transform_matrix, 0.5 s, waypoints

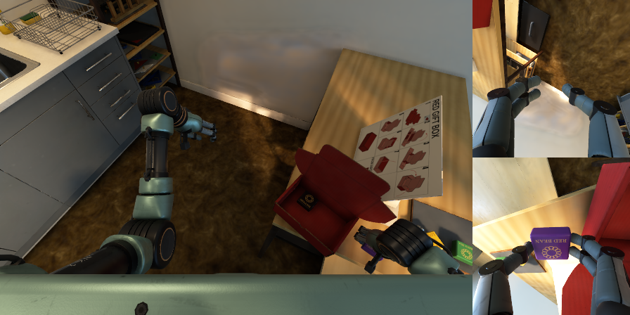R 246 -414 925, 13 -32 -94, 68 72 -15, 53, tips 0 -35 145, 12 35 146, -12 35 146. L 576 105 1030, 28 -34 -90, 11 94 -33, 33, tips 0 26 145, 12 -24 147, -12 -25 147. Base. Head 0 57. Camera 121 -1 1606, 54 0 -84, 0 -100 0
right matrix: -0.718 0.683 0.134 0.246 0.619 0.715 -0.325 -0.414 -0.318 -0.150 -0.936 0.925; gripper: 0.053; thumb: 0.000 -0.035 0.145; index: 0.012 0.035 0.146; middle: -0.012 0.035 0.146
left matrix: -0.954 0.112 0.277 0.576 0.011 0.939 -0.344 0.105 -0.298 -0.325 -0.897 1.030; gripper: 0.033; thumb: 0.000 0.026 0.145; index: 0.012 -0.024 0.147; middle: -0.012 -0.025 0.147
base: 0.000 0.000 0.000
head: 0.000 0.999

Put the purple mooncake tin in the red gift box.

right matrix: -0.686 0.704 0.184 0.330 0.651 0.707 -0.277 -0.343 -0.325 -0.070 -0.943 0.938; gripper: 0.039; thumb: 0.000 -0.023 0.143; index: 0.012 0.026 0.145; middle: -0.012 0.026 0.145
left matrix: -0.954 0.112 0.276 0.576 0.011 0.938 -0.345 0.105 -0.298 -0.327 -0.897 1.030; gripper: 0.034; index: 0.012 -0.025 0.147; middle: -0.012 -0.024 0.147
head: -0.001 0.999
